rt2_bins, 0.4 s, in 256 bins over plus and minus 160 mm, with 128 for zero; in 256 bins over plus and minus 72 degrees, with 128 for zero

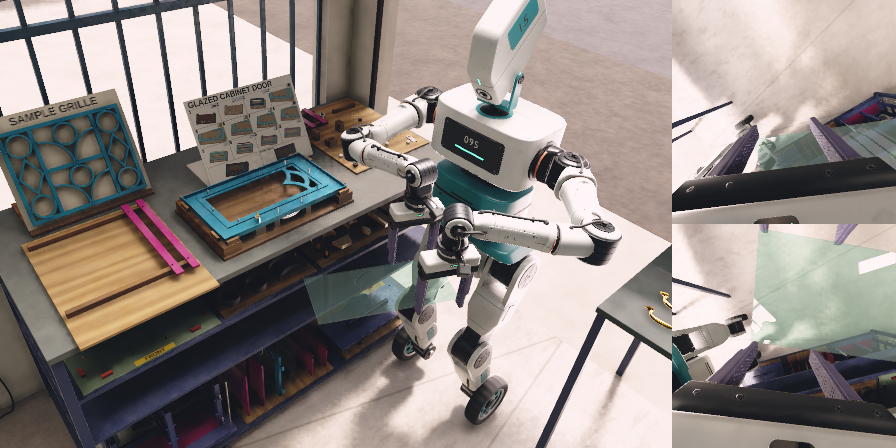R 417 66 128, 0 3 -100, 90 -43 -2, 95. L 497 236 134, -2 -2 -100, 90 -43 -1, 95. Base. Camera 1346 787 1123, -53 -58 -61, -76 65 4

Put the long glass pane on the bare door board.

0 128 128 128 128 128 128 65 128 128 128 128 128 128 66 139 128 128
